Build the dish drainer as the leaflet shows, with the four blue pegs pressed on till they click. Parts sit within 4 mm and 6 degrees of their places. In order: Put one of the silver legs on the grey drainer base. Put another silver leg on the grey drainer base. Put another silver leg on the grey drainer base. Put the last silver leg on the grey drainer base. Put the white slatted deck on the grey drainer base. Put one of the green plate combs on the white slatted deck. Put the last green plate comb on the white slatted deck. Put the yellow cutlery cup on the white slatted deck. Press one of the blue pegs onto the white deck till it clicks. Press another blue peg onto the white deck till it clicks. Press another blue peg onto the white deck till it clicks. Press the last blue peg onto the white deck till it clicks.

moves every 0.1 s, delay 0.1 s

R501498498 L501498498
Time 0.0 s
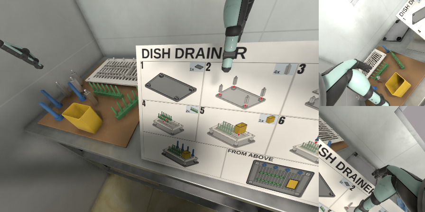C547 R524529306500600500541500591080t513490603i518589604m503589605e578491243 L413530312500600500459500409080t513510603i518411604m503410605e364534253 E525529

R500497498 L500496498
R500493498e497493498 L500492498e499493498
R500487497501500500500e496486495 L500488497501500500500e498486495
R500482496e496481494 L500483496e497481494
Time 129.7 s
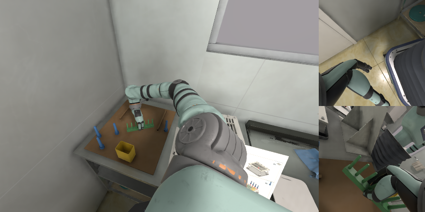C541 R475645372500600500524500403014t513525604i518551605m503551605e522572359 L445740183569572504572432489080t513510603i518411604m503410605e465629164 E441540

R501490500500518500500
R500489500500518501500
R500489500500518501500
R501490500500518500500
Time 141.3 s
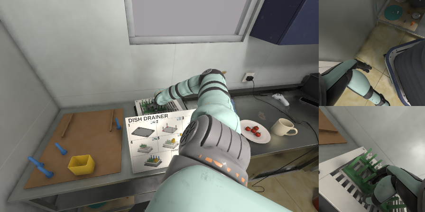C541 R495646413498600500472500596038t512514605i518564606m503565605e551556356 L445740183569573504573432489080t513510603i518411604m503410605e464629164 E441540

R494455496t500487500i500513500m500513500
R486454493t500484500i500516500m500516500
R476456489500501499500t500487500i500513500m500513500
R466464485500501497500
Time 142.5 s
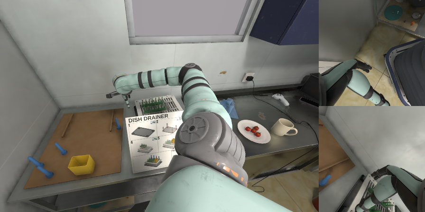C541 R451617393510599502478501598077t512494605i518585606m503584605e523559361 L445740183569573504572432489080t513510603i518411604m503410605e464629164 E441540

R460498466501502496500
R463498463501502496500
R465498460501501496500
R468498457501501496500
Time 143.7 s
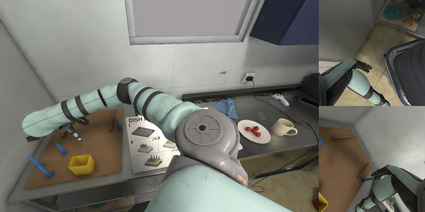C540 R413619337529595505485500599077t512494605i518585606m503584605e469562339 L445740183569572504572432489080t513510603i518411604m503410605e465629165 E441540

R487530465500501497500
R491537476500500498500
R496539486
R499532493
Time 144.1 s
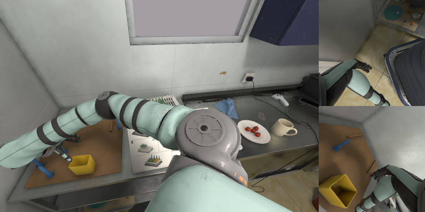C540 R407634324535594505487500599077t512494605i518585606m503584605e461572326 L445741184569572505572432489080t513510603i518411604m503410605e465629165 E441540

R501523498500500501500
R502512500
hold
hold
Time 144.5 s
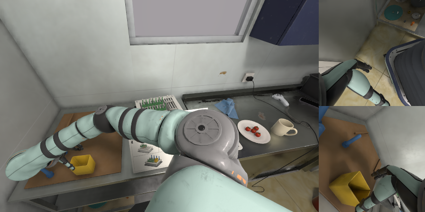C540 R407643323534594505487500599077t512494605i518585606m503584605e461576323 L445741183569572505572432489080t513510603i518411604m503410605e465629165 E441540

hold
hold
R501499501
R502499502
hold
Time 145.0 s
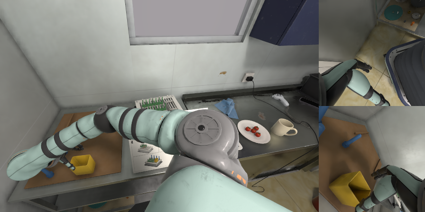C540 R407643323534594505487500599077t512494605i518585606m503584605e461576323 L445741183569572505572432489080t513510603i518411604m503410605e465629165 E441540

hold
R501499500
hold
R501500500t500501500i500501500m500498500
R501510500t500504500i500498500m500495500
R501521499i500498500
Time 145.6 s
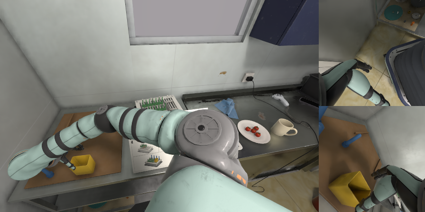C540 R407643323534594505487500599077t512495605i518585606m503584605e461576323 L445741183569572505572432489080t513510603i518411604m503410605e465629165 E441540

R501523499t500503500
R501520500i500502499
R502512499
Ri500507498
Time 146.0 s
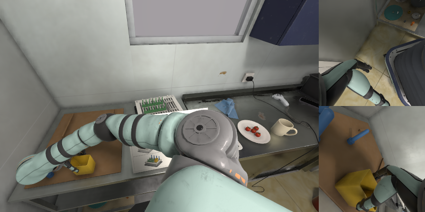C540 R407654323535594504487500599068t512499605i518579607m503580605e461583318 L445741183569572505572432489080t513510603i518411604m503410605e465629165 E441540

R501499500t500505501i500504499m500498500
Rt500507501i500501500m500497500
Rt500509501i500498501m500497500
Rt500507500i500498500m500497500
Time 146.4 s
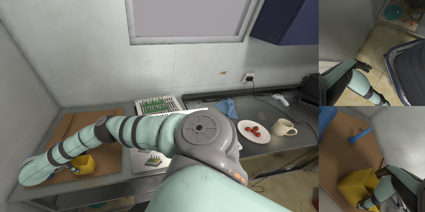C540 R407654323534594505487500599065t513502605i517582607m503578605e461583318 L445741183569572505572432489080t513510603i518411604m503410605e465629165 E441540

Rt500497499i500502499m500496500
Rt500491499i500501499m500495500
Ri500500499m500495500
Ri500498499m500495500
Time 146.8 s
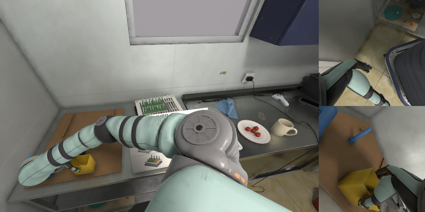C540 R407654323534594505487500599063t512501605i517581606m503573605e461583318 L445741183569572505572432489080t513510603i518411604m503410605e465629165 E441540

Ri500498500m500501500
Rt500498500i500496500
Ri500496500
hold
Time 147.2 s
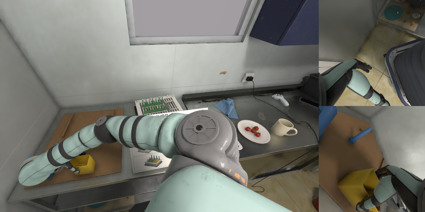C540 R407654323534594505487500599065t512497605i517577606m503573605e461583318 L445741183569572505572432489080t513510603i518411604m503410605e465629165 E441540

Rt500499500i500497500
Rt500499500i500496500
hold
Rt500499500i500496500
Ri500496500
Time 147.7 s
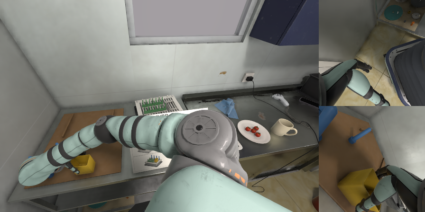C540 R407654323534594505487500599065t512496605i517572606m503573605e461583318 L445741183569572505572432489080t513510603i518411604m503410605e465629165 E441540

Ri500501500
Rt501504501i500499500m500498500
Rt501509502i500496500m500497500
Rt501511502i500493500m500496500
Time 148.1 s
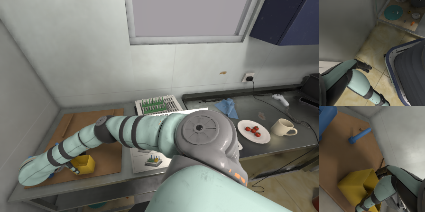C540 R407654323534594505487500599063t512497605i517571606m503573605e461583318 L445741183569572505572432489080t513510603i518411604m503410605e465629165 E441540

hold
Rt500506500i500493499m500497499
Rt499505500
Ri500492499m500496499
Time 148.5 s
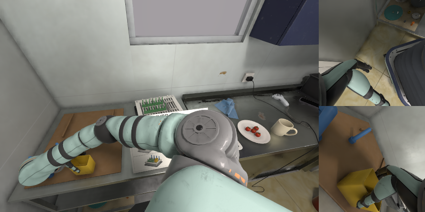C540 R407654323534594505487500599056t513502606i517570606m503571605e461583318 L445741183569572505572432489080t513510603i518411604m503410605e465629165 E441540

Rt500506500
R501497500
R501487500
R502476501t500506500i500492500m500496500
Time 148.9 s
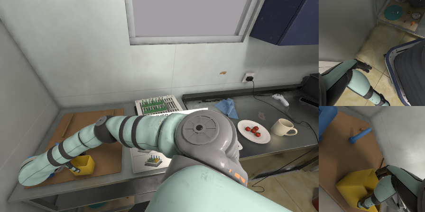C540 R407654323534594505487500599053t513503606i518568605m503569605e461582319 L445741183569572505572432489080t513510603i518411604m503410605e465629165 E441540

R507465507
R514458514
R521459522
R527463529t500508500i500493499
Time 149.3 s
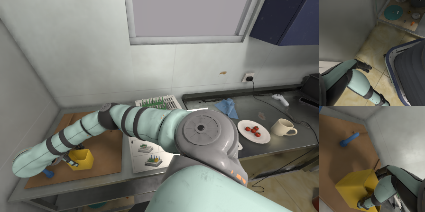C540 R410640326533594505487500599052t513502605i518567606m503568605e464574328 L445741183569572505572432489080t513510603i518411604m503410605e465629165 E441540

R530465532
R531465533
R531466533
R530465533
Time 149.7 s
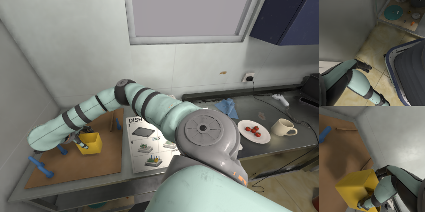C540 R423623341533594505487500599052t512502605i518567606m503568605e479559347 L445741183569572505572432489080t513510603i518411604m503410605e465629165 E441540

R531465533
R530465532e536480520
R530466532e537483517
R530466533e538482514
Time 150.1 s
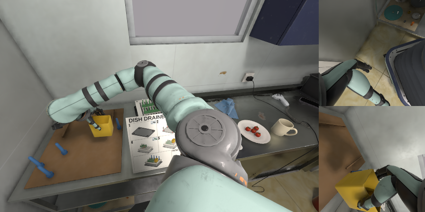C540 R436608355533594505487500599052t512502605i518567606m503568605e495549357 L445740183569572505572432489080t513510603i518411604m503410605e465629165 E441540

R530466532e539482511
R530466531e537483508
R527469528e533486505
R522474523
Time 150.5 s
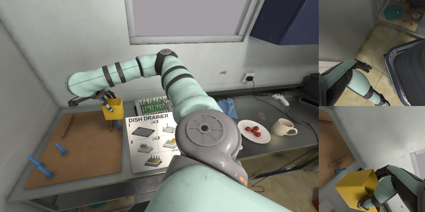C540 R449594369533594504487500599052t512502605i518567606m503568605e512542360 L445740183569572505572432489080t513510603i518411604m503410605e464629165 E441540

R513484514
R505494504t502508501i499494499
hold
hold
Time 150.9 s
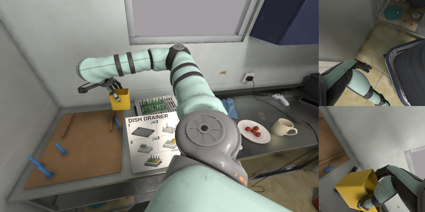C540 R454589374534594504487500599052t513502605i518567605m503568605e516541360 L445740183569573504573432489080t513510603i518411604m503410605e464629165 E441540

hold
hold
Rt499508500i500493499
R500498498
hold
